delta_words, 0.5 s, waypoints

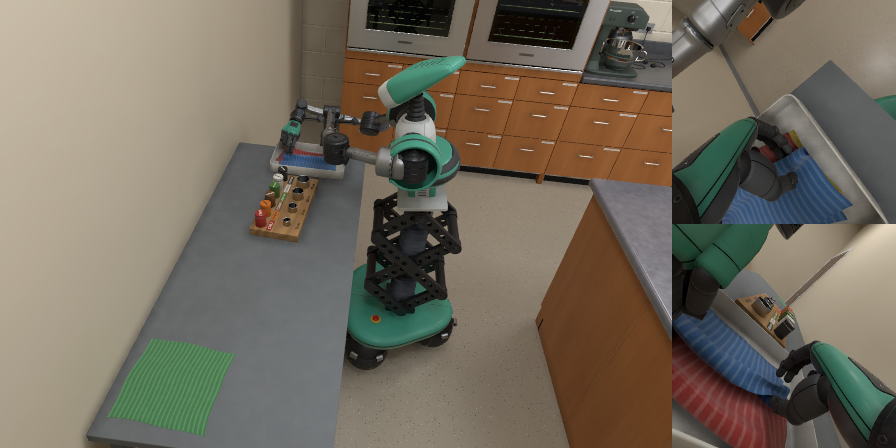R -128 1145 1939, -20 90 -39, -10 -41 -91, 26, tips 15 26 124, 24 68 126, 6 68 125, -10 40 66, -22 39 60. L 52 1146 1921, -8 91 -41, -8 -41 -91, 26, tips 15 -26 124, 24 -67 125, 6 -68 125, -10 -40 66, -21 -39 59. Base. Camera 1190, 4 62 78, 100 -7 0

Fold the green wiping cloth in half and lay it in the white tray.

R up 34 away 7 tipaway 5 close 1t500500500i500500500m500501500r500500500l500500500 L right 2 up 34 away 6 tipaway 4 tipright 1 open 1t500500500i500500500m500499500r500500500l500500500 B500500500
